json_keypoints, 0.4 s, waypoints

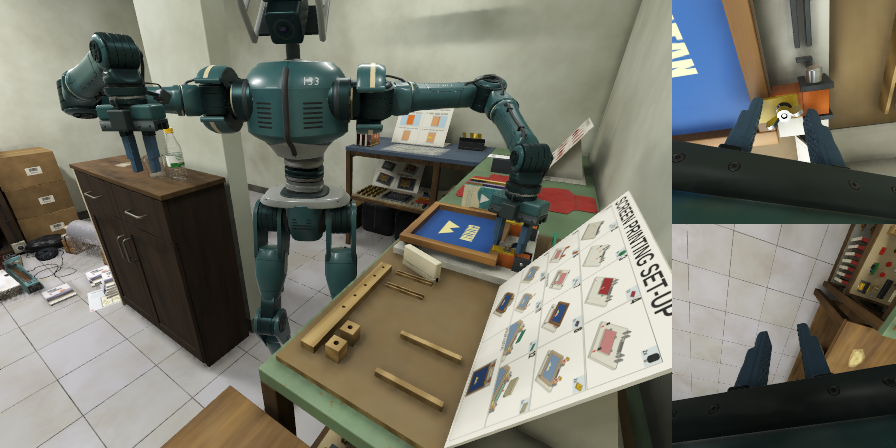R 367 -254 293, 1 0 -100, -1 100 0, 29. L 273 555 90, 0 0 -100, 77 63 0, 45. Base. Camera 967 202 450, -90 -9 -42, -9 100 -1
{"right": {"points": [366.1, -254.2, 413.1, 367.5, -278.4, 293.1, 367.3, -229.0, 293.2]}, "left": {"points": [272.8, 554.4, 210.0, 298.4, 575.1, 90.1, 248.0, 533.9, 89.9]}, "base": [0.0, 0.0, 0.000]}

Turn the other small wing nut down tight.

{"right": {"points": [366.0, -254.2, 413.2, 367.4, -278.4, 293.1, 367.1, -229.1, 293.3]}, "left": {"points": [272.6, 555.4, 210.0, 270.2, 587.3, 89.9, 276.1, 522.5, 90.1]}}
